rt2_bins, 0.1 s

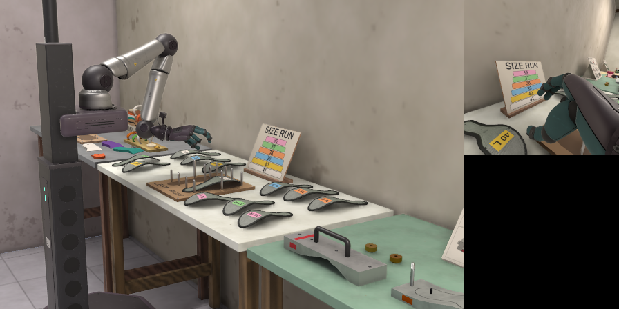R 461 -75 130, 76 -14 -63, 32 -77 56, 59, tips 16 10 124, 24 83 126, 6 83 126, -10 40 66, -21 39 60. Base. Camera -700 -2239 601, 50 84 -21, 86 -51 0

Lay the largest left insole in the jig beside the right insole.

0 134 140 128 121 129 140 99 128 128 128 128 128 128 128 128 128 128 128 128 128 128 128 128 128 128
